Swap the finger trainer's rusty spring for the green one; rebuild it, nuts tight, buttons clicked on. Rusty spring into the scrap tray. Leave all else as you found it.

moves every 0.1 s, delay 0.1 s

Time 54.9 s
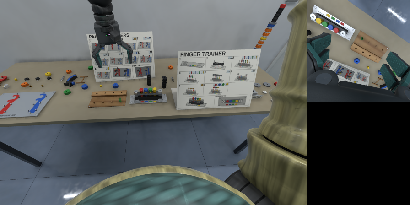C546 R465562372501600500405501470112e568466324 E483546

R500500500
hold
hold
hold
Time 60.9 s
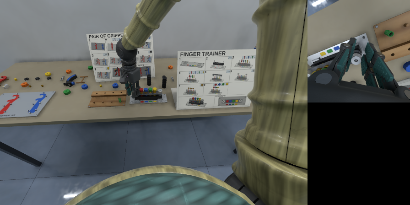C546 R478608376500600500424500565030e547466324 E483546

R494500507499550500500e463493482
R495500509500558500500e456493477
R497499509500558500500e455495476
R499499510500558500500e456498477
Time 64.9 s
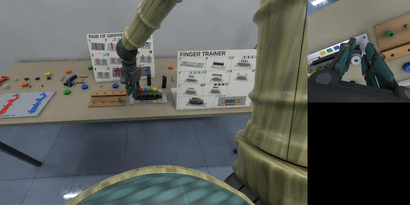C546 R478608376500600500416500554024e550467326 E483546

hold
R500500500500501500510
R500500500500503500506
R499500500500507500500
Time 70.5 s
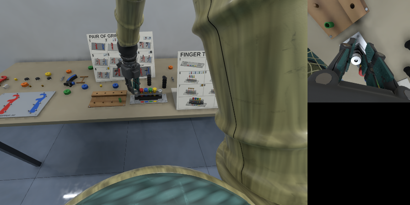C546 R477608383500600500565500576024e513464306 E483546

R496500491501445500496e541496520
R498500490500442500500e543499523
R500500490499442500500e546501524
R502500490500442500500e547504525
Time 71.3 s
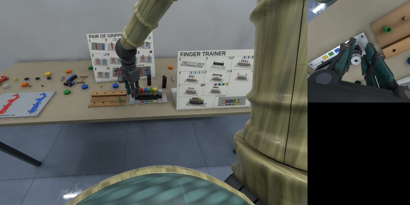C546 R478607376500600500419500558024e548466325 E483546

R498500502500518500507
R495500505499543500500
R494500508499555500500e455491477
R495499509500558500500e455494476
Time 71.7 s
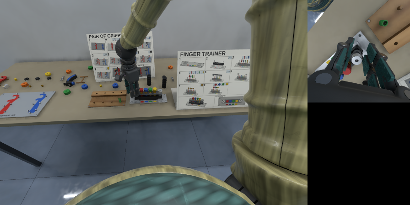C546 R477608379500600499470501595031e537464319 E483546

R498499510500558500500e457496477
R500500510500558500500e457499477
R502500510501558500500e458501477
R504500509501557500490
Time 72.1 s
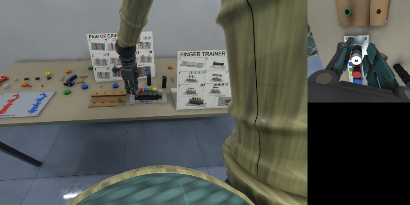C546 R477608382500600500546500589031e518463309 E483546

R504499506500539501500
R501500502500512500500
R499500497500482500500
R496500493500457500500e531496515
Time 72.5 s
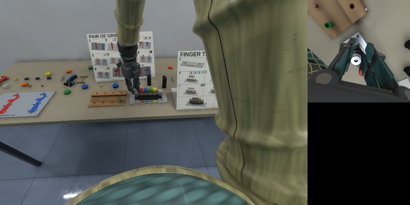C546 R477607383500600500558500582024e513464306 E483546

R497500491501445500496e541496520
R498500490501442500500e543498522
R500500489500442499500e544501524
R502500490499442500500e546504525
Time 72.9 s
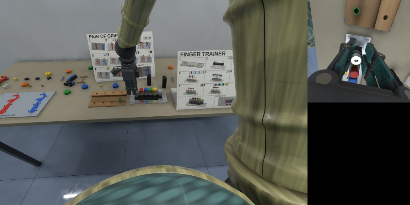C546 R476608379500600500473500596024e531463315 E483546

R504500491499442500500e547507525
R506500492500443500500e548510526
R505499495500458500500e536509520
R502499498500482500500
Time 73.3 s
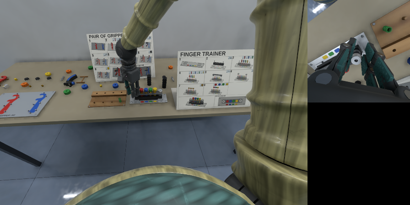C546 R478607376500600500416500555024e549466325 E483546

R500500499
hold
hold
R500499500500504500510
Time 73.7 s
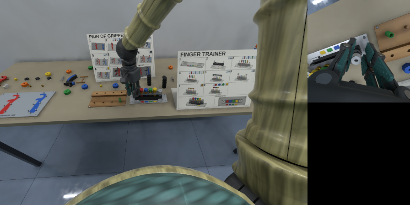C546 R478608376500600500416500554024e550466325 E483546

R498499501500512500507
R496500503499530500500
R494500506500548500500e464493481
R494499509500557500500
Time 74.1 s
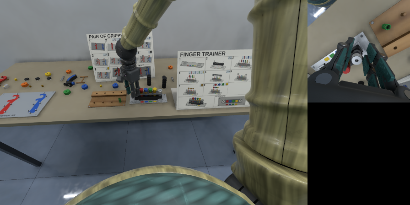C546 R477608377500600500448500585031e540464320 E483546

R497499510500558501500
R499500510500558501500e456497477
R501500510500558500500e458500478
R503499509500557500500e458502478
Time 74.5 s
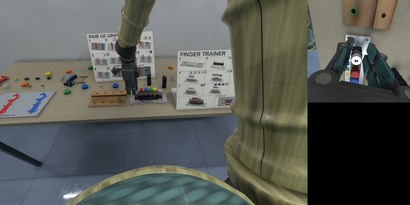C546 R476607382500600499534501594031e521463310 E483546

R505500508500552500490e462504480
R503500504500529500500e479503489
R500500500501500500500e500500499
R498500496501471500500e520496510
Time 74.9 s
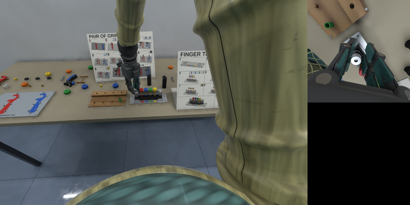C546 R477607383500600500566500575025e512464306 E483546

R496500492500451499500e534496518
R497500490500443499496e541498521
R499500490500442500500e544500522
R501500490500442500500e546502524
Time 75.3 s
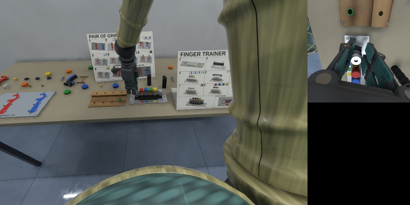C546 R476607380501600500498500600024e528463314 E483546

R503500490500442500500e547505525
R505500491499442500500e548508526
R506500492499447500500e545510525
R504500496499471500500e525506514
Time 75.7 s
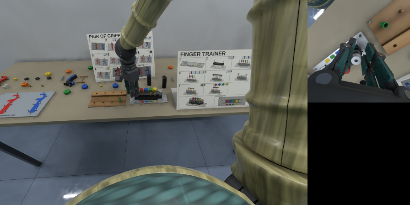C546 R478607376500600500419500558024e547466324 E483546

R500500500500500500510e501500501
R496500503500529500506
R494500506499550500500
R494499509499557500500e455493476
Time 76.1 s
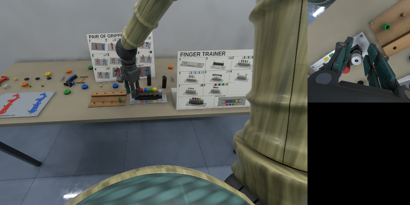C546 R477608377500600500448500585030e540464320 E483546

R496499510500558500500e457495476
R500500510500558500500e457497477
R501499510500558500500e457499477
R503499509500558500500e458502477
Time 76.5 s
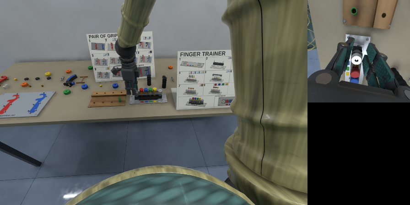C546 R476607382500600499534501594031e521463310 E483546

R505500508501553500490e462504480
R503500504501529500500e479503489
R500500500500499500500
R498500496500471500500
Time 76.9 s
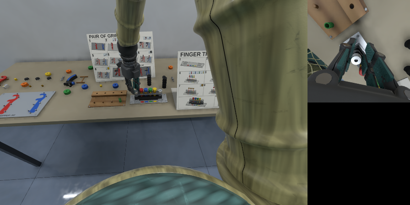C546 R478607384500600500571500571024e512464306 E483546

R496500492500451500500
R496500490500443500500e541497521
R498500490500442500500e546499524
R501500490500442500500e547502525
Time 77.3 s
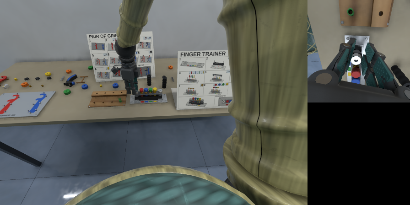C546 R476607379500600500486500599024e528463314 E483546

R503500490500442500500e547505525
R505500491500442500500e549508526
R506500493499447500500
R504500496499472500500
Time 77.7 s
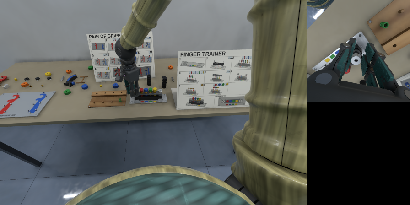C546 R478607376500600500422500562024e548466324 E483546

R500500499500501500510
R496500503500529500506
R494500507500549500500e462492480
R494500509500557500500e457493478
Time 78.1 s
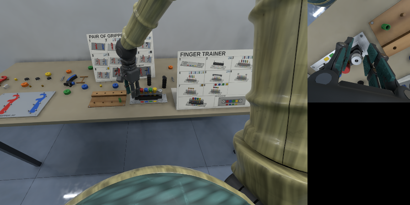C546 R477607377500600500447500585030e540464320 E483546

R497499510500558500500e456495477
R499499510500558501500
R501500510500558501500
R503500509500558500500e458502478
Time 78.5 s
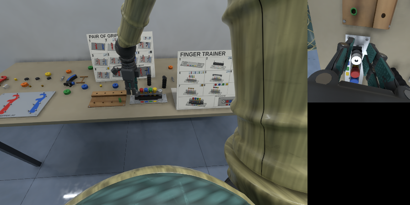C546 R477607382500600500544500590031e521463310 E483546

R504500507500553500490
R503499504500528500500
R500499500500499500500
R498500496500471500500
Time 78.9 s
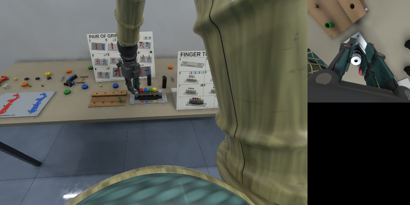C546 R477607383500600500566500575024e512464306 E483546

R497500492501451499500e535496517
R497500490501443500500
R499500490500442500500
R501500490499442500500e545503524
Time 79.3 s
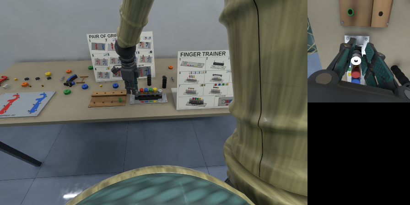C546 R476607380500600500497500600024e528463314 E483546

R503500490500442500500e548505526
R506500491500442500500e549508526
R507500493500447500500e545510525
R504500496499472500500
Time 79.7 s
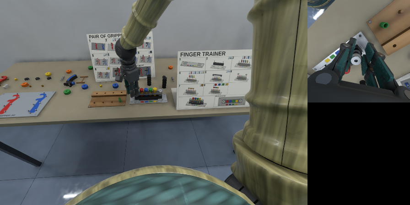C546 R478607376500600500419499558024e548466324 E483546

R500500500499501500510
R496500503500529500507
R494500506500549500500e460491478
R494499508500557500500e456493477
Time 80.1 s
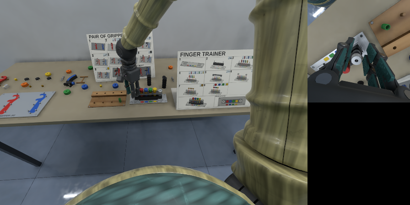C546 R477607377500600500447500585031e540464320 E483546

R497499510500559500500e455495476
R499500510500558500500e456498477
R501500510500557500500
R503499510500558500500
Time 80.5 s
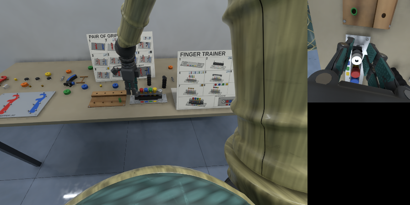C546 R476607382500600500534500594031e521463310 E483546

R505499508500553501490e463504480
R503500504500528500500e482502491
R500500500500500500500
R497500496501472500500
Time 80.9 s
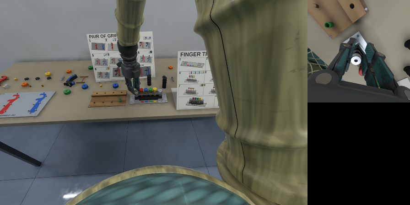C546 R478607384500600500571501570024e512464306 E483546

R496500492501451499500e535496517
R497500490500442499496
R499500490500441500500
R501500490500442500500e546502524
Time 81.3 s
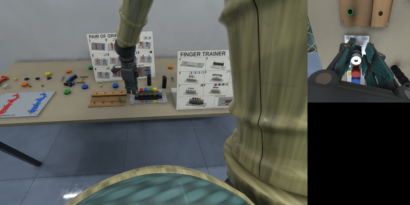C546 R476607380500600500497500600024e528462313 E483546

R503500490499442500500e548506526
R505500491499443500500e548509526
R506500492500447500500e545510525
R504500496500467500500e528508516
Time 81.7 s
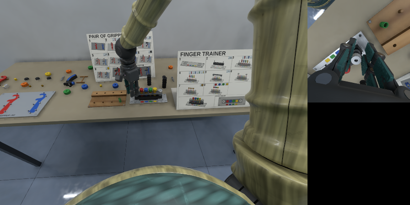C546 R478607376500600500422500562024e548466324 E483546

Re509503506
R500500499
R500500499500500500500
hold
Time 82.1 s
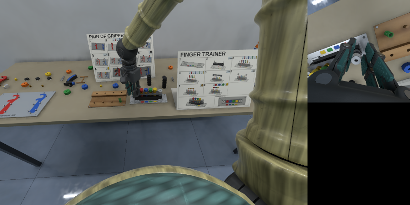C546 R478607376500600500416500554024e551467326 E483546

hold
R499500500500504500510
R498500501500512500507
R496500504499531500500
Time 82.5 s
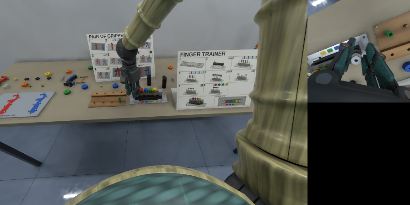C546 R478607376500600500421500561033e548466325 E483546

R494500507499549500500e462492479
R494499508500556500500e456493476
R497499509500558500500e456494476
R500500510500558500500e457497477
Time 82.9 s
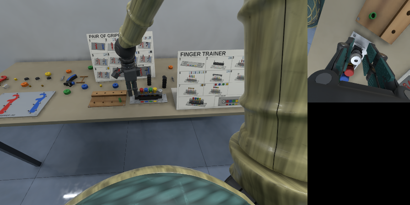C546 R476607380500600499502501600031e530463315 E483546

R501500511500557500500e457500477
R503499510500557500500e458502477
R504499507501553500490e462503480
R503500504501529500500e480502489
